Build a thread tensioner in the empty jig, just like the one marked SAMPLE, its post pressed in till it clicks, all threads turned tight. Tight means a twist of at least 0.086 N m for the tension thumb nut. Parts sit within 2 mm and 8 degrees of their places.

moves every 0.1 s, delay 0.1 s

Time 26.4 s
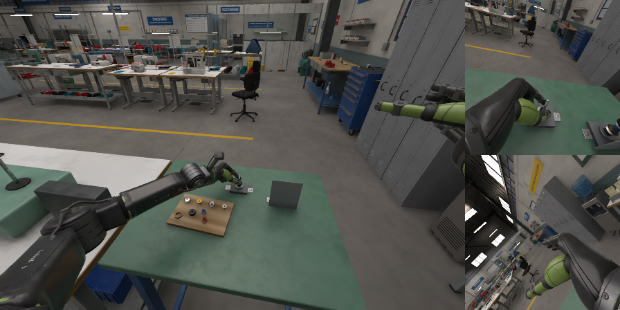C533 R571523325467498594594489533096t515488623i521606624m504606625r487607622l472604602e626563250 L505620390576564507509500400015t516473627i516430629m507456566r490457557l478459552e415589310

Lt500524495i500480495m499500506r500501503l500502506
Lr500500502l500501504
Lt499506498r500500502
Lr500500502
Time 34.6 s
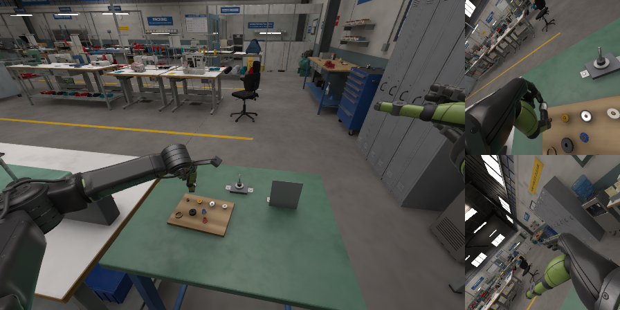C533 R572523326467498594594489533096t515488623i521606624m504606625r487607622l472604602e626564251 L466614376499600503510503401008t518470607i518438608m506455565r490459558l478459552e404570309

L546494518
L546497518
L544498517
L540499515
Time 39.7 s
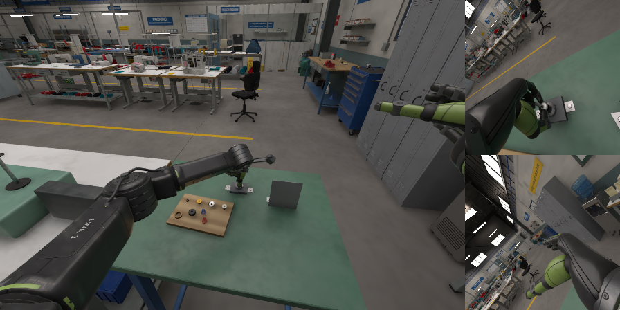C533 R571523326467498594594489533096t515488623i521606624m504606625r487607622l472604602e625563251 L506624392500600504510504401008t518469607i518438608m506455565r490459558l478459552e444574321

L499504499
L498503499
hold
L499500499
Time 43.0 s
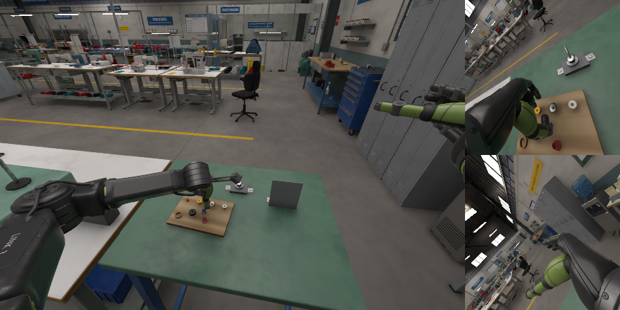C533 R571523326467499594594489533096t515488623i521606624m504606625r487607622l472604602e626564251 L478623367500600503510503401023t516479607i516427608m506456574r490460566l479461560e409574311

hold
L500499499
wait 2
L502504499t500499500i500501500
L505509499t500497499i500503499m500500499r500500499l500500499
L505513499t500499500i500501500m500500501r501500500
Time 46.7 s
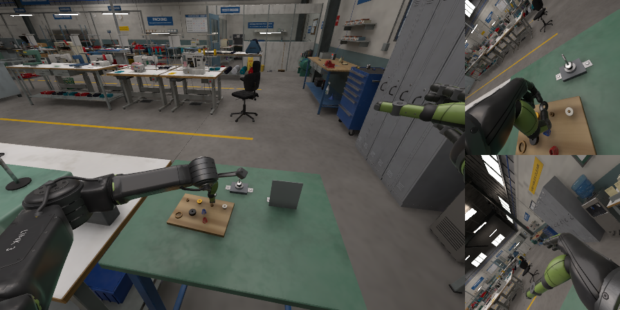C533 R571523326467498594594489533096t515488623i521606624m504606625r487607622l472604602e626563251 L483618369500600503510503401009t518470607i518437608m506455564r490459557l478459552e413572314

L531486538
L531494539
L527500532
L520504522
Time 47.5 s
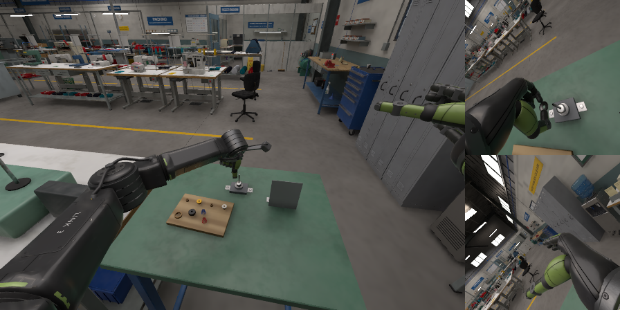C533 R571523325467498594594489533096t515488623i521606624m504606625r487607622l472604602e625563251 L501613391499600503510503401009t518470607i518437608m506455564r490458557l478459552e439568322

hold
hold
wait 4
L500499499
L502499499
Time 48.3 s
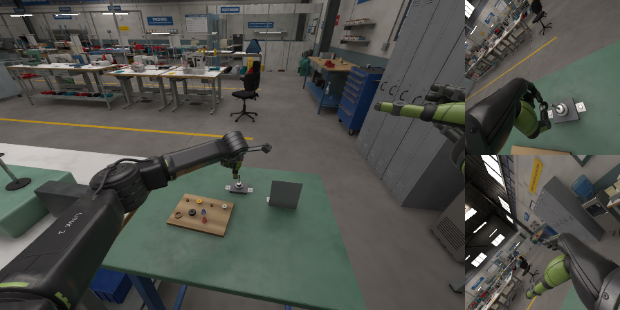C533 R571523326467498594594489533096t515488623i521606624m504606625r487607622l472604602e625563251 L501614392499600503510503401009t518470607i518437608m506455564r490458557l478459552e439569322

L504499499
L504499499
L504499499
L504499499
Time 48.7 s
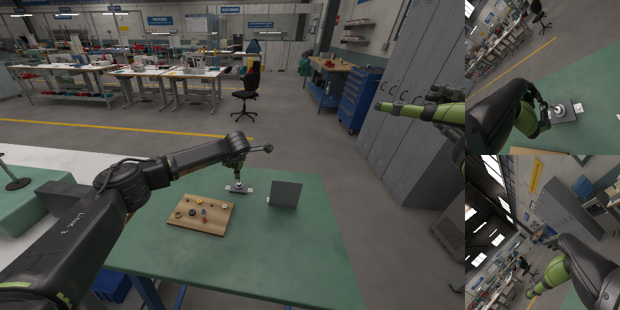C533 R571523326467498594594489533096t515488623i521606624m504606625r487607622l472604602e625563251 L503614392499600503510503401009t518470607i518437608m506455564r490458557l478459552e441568322

L504499499
L504499499
L503499499
L501501498
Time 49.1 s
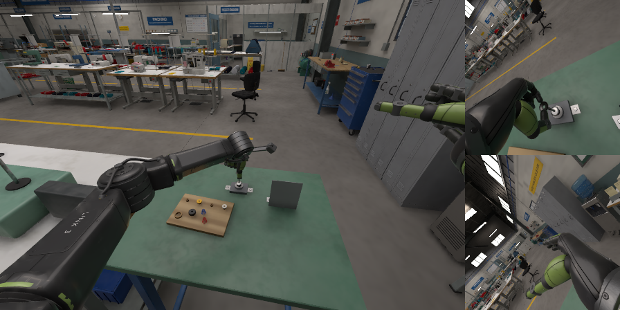C533 R571523326467498594594489533096t515488623i521606624m504606625r487607622l472604602e625563251 L505614392499600503510503401009t518470607i518437608m506455564r490458557l478459552e443568322

L499503499
L498504499
L498503499
L499504499
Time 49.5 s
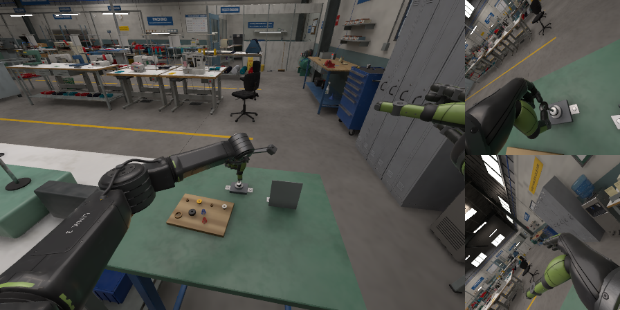C533 R571523326467498594594489533096t515488623i521606624m504606625r487607622l472604602e625563251 L506616392499600503510503401009t518470607i518437608m506455564r490458557l478459552e443569322

L499504499
L499504499
L499504499e502507499
L499505499
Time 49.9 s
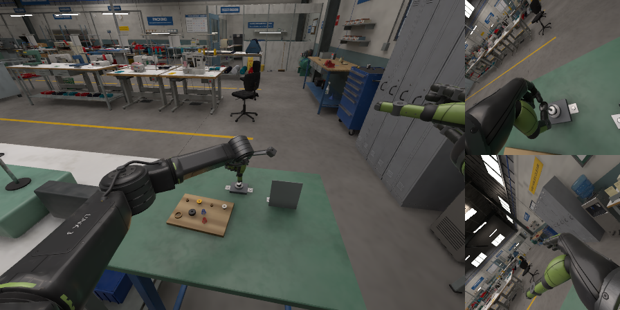C533 R571523326467498594594489533096t515488623i521606624m504606625r487607622l472604602e625563251 L505618392499600503510503401009t518470607i518437608m506455564r490458557l478459552e443570322

L499505499
L499503499
L499504499
L499504499
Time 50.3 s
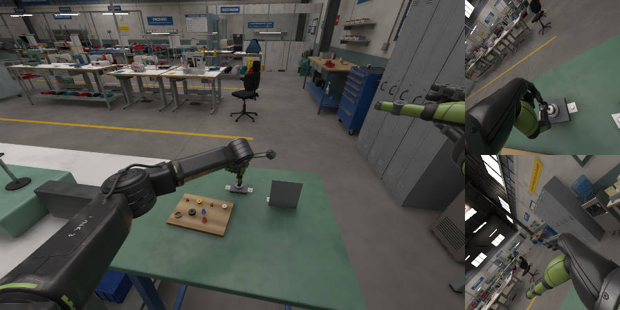C533 R571523326467498594594489533096t515488623i521606624m504606625r487607622l472604602e625563251 L506620392499600503510503401009t518470607i518437608m506455564r490458557l478459552e444572322

L499504499
L499504499t499498498
L499505499
L499505499
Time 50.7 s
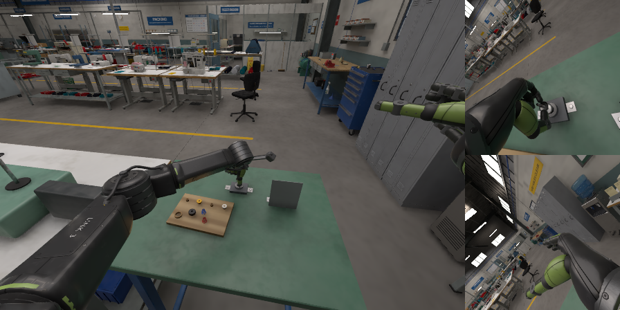C533 R571523326467498594594489533096t515488623i521606624m504606625r487607622l472604602e625563251 L506622392500600503510503401009t518470607i518437608m506455564r490458557l478459552e444573322

L499504499
L499504499
L499503499
hold
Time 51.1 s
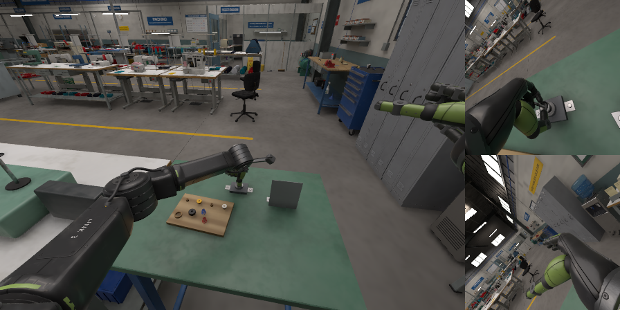C533 R571523326467498594594489533096t515488623i521606624m504606625r487607622l472604602e625563251 L506625392499600503510503401009t517470607i518437608m506455564r490458557l478459552e444574322

hold
hold
Lt499499499i500502499
Lt501500500i500501500
Lt500502500i500498500
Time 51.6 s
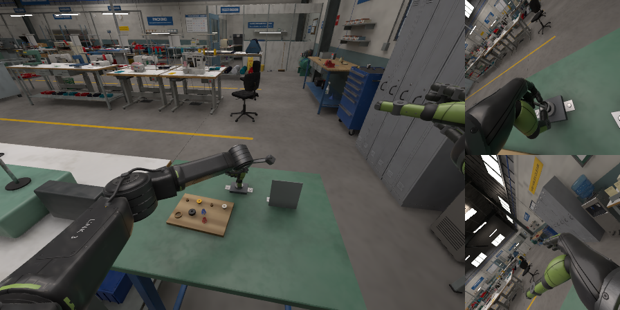C533 R571523326467498594594489533096t515488623i521606624m504606625r487607622l472604602e625563251 L506625392500600503510503401009t517470606i518437608m506455564r490458557l478459552e444574322

Lt500505502i500496500
Lt499509500i499491500m500501502r500500502l500500502
Lt499506500m500501505r500502503
Lm500500506r501503504l501501505
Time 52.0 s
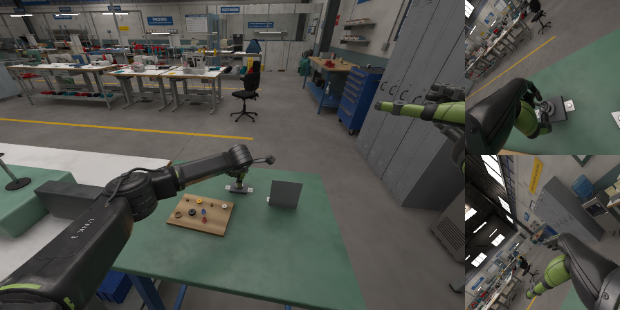C533 R571523326467498594594489533096t515488623i521606624m504606625r487607622l472604602e625563251 L506625392500600503510503401019t517477607i517431608m506456565r490458558l478459553e444574321

Lt500500499i500499499m500500506r500502504l501501504
L498496499m500500505r500501503l500500503
L498490499r500500502l500500502
L497479499m500500502r500500502
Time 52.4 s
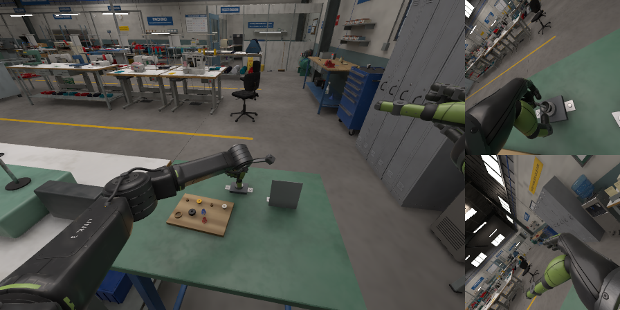C533 R571523326467498594594489533096t515488623i521606624m504606625r487607622l472604602e625563251 L505624392499600503510503401021t517478606i517428607m506456573r490460563l478460558e444574322

L496468498r500500502
L489467494500495500500l500500501
L481475488500488500500r500499502
L474487483500484500500l501501501
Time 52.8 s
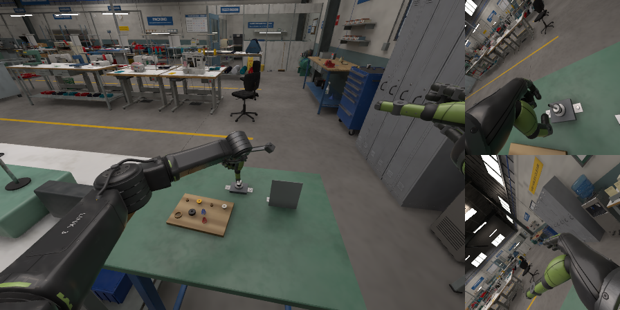C533 R571523326467498594594489533096t515488623i521606624m504606625r487607622l472604602e625563251 L502612390499600504515504401021t517478606i517428607m506456574r490460565l478460559e441569322

L472495481500482500500
L472501481500481500500
L472504481500481501500
L472507481500481501500
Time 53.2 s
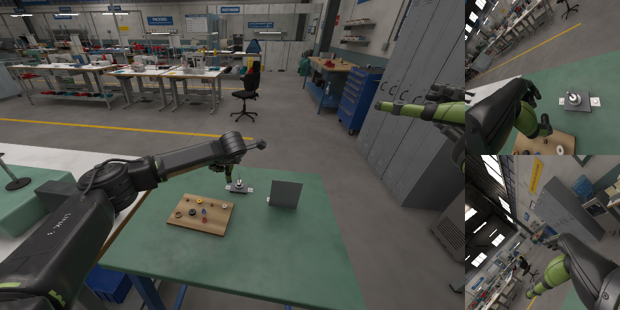C533 R571523326467498594594489533096t515488623i521606624m504606625r487607622l472604602e626563251 L491610383499600504541504409021t517478606i517428607m506456574r490460566l479461560e434568322

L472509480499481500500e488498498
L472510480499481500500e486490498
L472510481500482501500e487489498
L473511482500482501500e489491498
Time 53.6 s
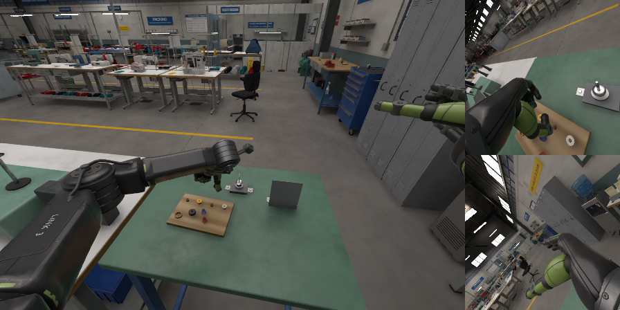C533 R571523326467498594594489533096t515488623i521606624m504606625r487607622l472604602e625563251 L479615375498600503564504423021t517478606i517428607m506456574r490460566l479461560e428567320

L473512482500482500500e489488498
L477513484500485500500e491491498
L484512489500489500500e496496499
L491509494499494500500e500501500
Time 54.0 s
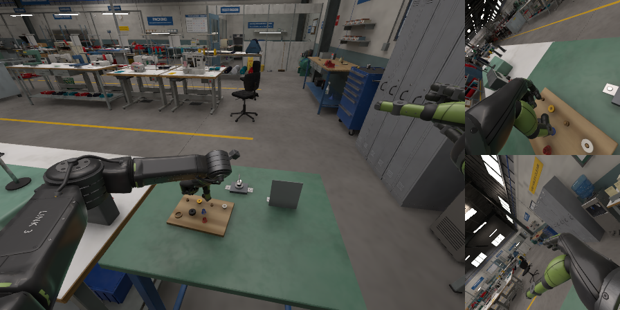C533 R571522326467498594594489533096t515488623i521606624m504606625r487607622l472604602e626563251 L469620368497600503580504441021t517478606i517428607m506456574r490460566l479461560e422563319

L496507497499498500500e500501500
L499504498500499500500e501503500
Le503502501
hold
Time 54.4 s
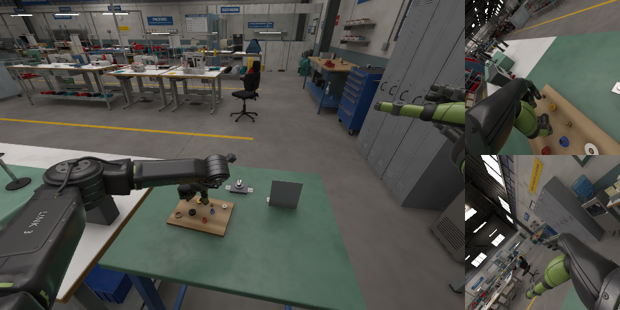C533 R571523326467498594594489533096t515488623i521606624m504606625r487607622l472604602e626563251 L468624367497600502583504444021t517478606i517428607m506456574r490460566l479461560e422563319

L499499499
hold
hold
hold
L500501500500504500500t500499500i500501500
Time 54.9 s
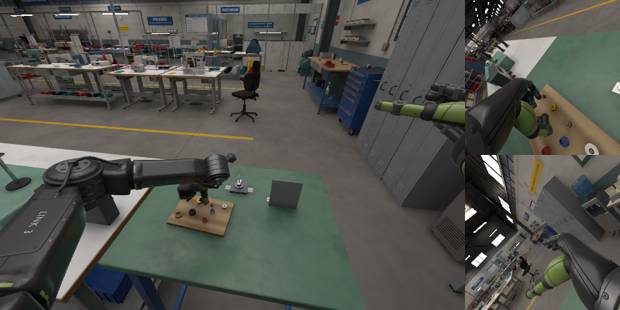C533 R571523326467498594594489533096t515488623i521606624m504606625r487607622l472604602e626563251 L467623367497600502583504444021t517478606i517428607m506456574r490460566l479461560e422563319

L501503501500508500500t500496499i500504499m500500498r500500497l500500498
L501506503500513500500t500499500i500501500m500501500r500500499l500500499
L501508504500517500500t500497500i500503500m500500499r500500498l500500499
L501509503500515500500t500501501i500500501m500500501r500500501l500500501
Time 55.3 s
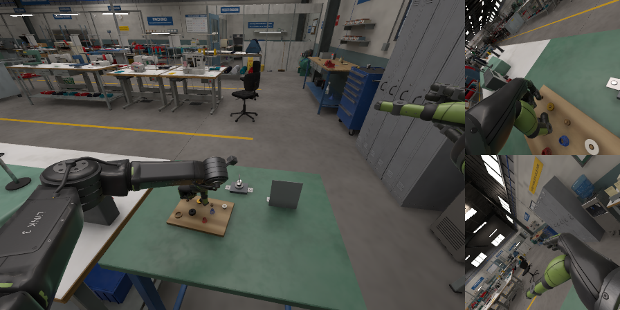C533 R571523326467498594594489533096t515488623i521606624m504606625r487607622l472604602e625563251 L468625368497600502576504435017t517476606i517431607m506456573r490460565l479461559e420563318

L501509502500512500500t500498500i500503500m500500499r500500499l500500499
L500508501500507500500t500500501i500499500m500500501r500500501l500500501
L500505500500503500500i500499500r500500501
L500502499
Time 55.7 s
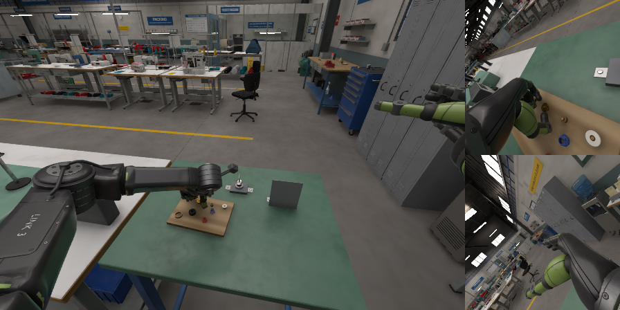C533 R571523326467498594594489533096t515488623i521606624m504606625r487607622l472604602e626563251 L469629369497600503563504422015t517475606i517432607m506457573r490460565l479461558e417564317

hold
Lt500500499
L499499499
Lt501495499i501505500
Lt501495500
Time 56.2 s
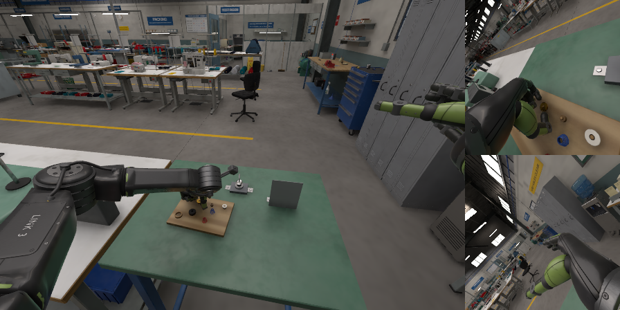C533 R571523326467498594594489533096t515488623i521606624m504606625r487607622l472604602e626563251 L469630369497600503563504422016t517475606i517431607m506457574r490460566l479461560e417565317

Li500505500
Li500505500
Lt500499500i500505500
Lt500498500i501505500
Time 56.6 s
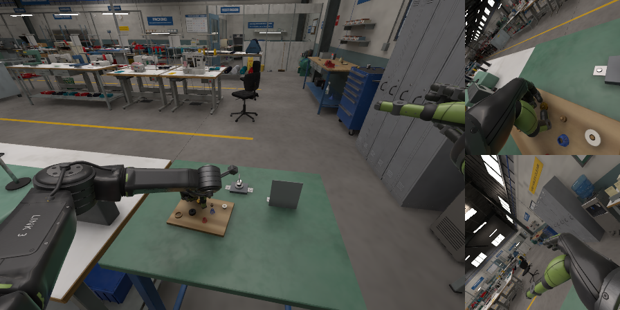C533 R571523326467498594594489533096t515488623i521606624m504606625r487607622l472604602e626563251 L469630369497600503563504422008t518470606i518438608m506457574r490460566l479461560e417565317

Li500501500
Lt500499499i500502499m500500499
Lt500498498i500503498m500500497r500500497l501500497
hold
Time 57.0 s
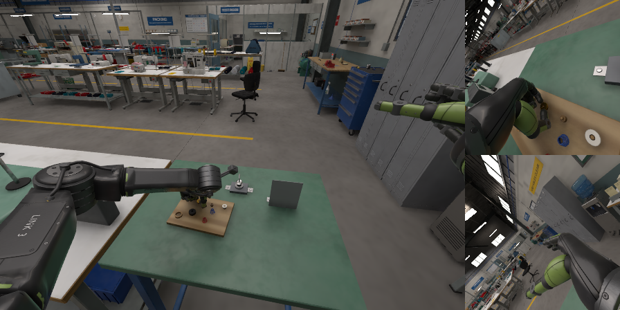C533 R571523326467498594594489533096t515488623i521606624m504606625r487607622l472604602e626563251 L469630369497600503563504422006t518469606i518439608m506457574r490460566l479461559e417565317

Lt500497499i501504499m500500497r500500497
Lm500500497r500500497l500500497
Lm500500497
Lm500500497r500500497
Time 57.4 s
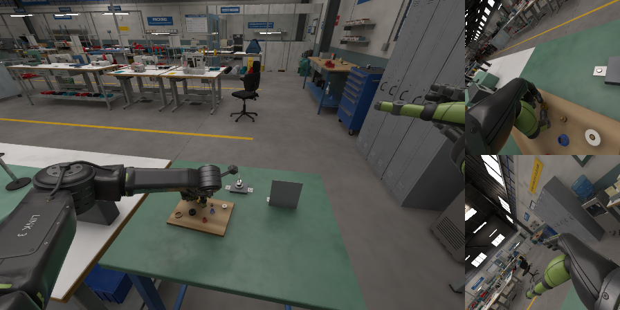C533 R571523326467498594594489533096t515488623i521606624m504606625r487607622l472604602e626563251 L469630369497600503563504422006t518468606i518439608m506456569r490460562l479461555e417565317

L500496500m500500497l500499498
L500492500
L501486500m500499498r500499498
L503480501500501499500
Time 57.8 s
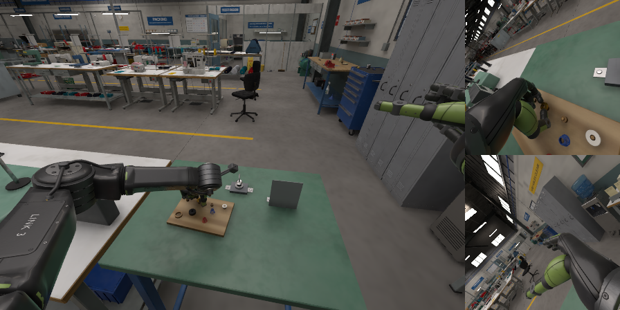C533 R571523326467499594594489533096t515488623i521606624m504606625r487607622l472604602e626563251 L469628369497600503563504422006t518468607i518439608m506456566r490460559l479460553e417564317

L507470504500503499500i500505497m500499499l500499499
L513464508500505500500m500500499r499499499
L524467515500508500500
L534476522500512500500
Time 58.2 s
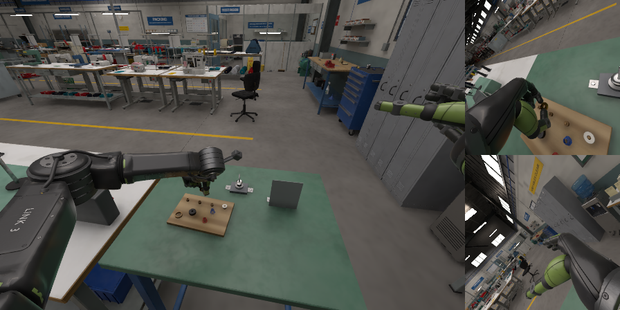C533 R571522326467498594594489533096t515488623i521606624m504606625r487607622l472604602e626563251 L473615372498600503558503419006t518468607i518440608m506455565r490459558l478459552e419559318

L541486525500515500500
L543493527500516500500
L541498526500515499500
L536500523501513499500
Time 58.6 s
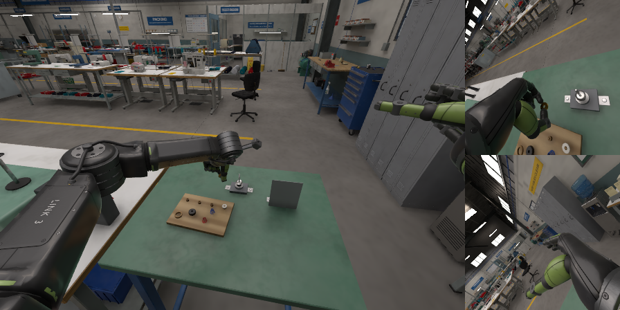C533 R572523326467499594594489533096t515488623i521606624m504606625r487607622l472604602e625563251 L490610384498600502539503408006t518468607i518440608m506456564r490459557l478459552e431556322

L527503516501510499500
L517505510501506499500
L509506505501503499500
L504505502
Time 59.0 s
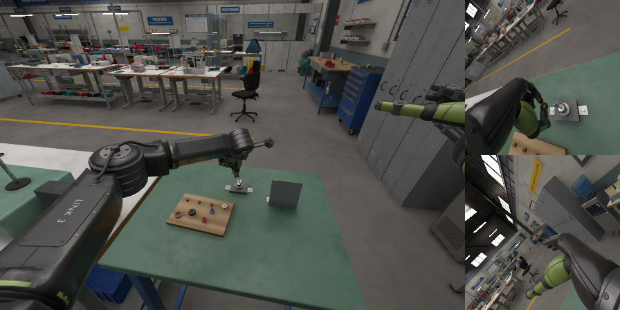C533 R571523326467498594594489533096t515488623i521606624m504606625r487607622l472604602e625563251 L501612390499600503528503404006t518468607i518440608m506456564r490459557l478459552e442557323

hold
hold
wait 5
L500499499
L502500499
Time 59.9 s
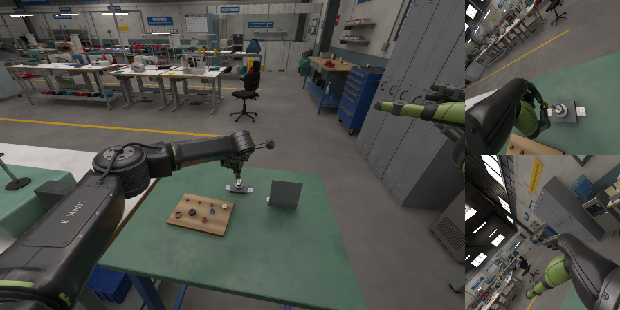C533 R571523326467498594594489533096t515488623i521606624m504606625r487607622l472604602e625563251 L502613391500600503527503404006t518468607i518440608m506456564r490459557l478459552e444558323

L504500499
L505500500
L504499500
L504499499
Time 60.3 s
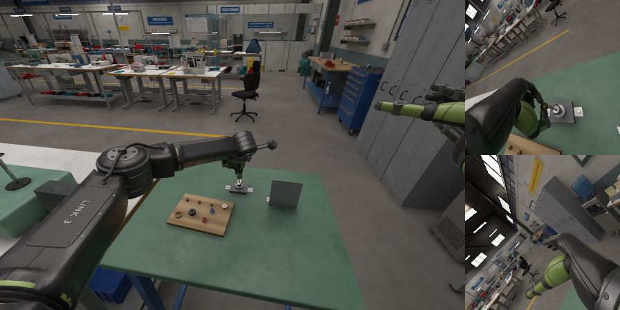C533 R571523326467498594594489533096t515488623i521606624m504606625r487607622l472604602e625563251 L504614391500600503527503404006t518468607i518440608m506456564r490459557l478459552e446558323

L503500499
L501502499
L499503500
L498503500
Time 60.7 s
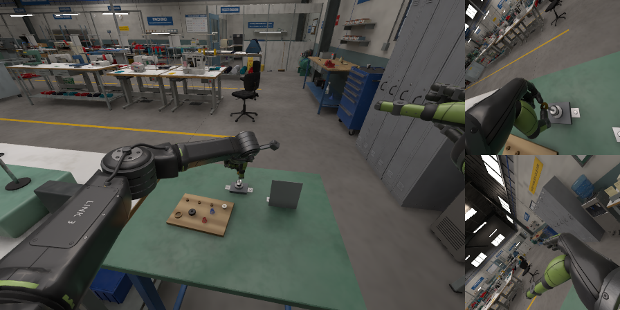C533 R571523326467498594594489533096t515488623i521606624m504606625r487607622l472604602e625563251 L505614391500600503527503404006t518468607i518440608m506456564r490459557l478459552e447559323

L498503499
L499504499
L499504499
L499505499
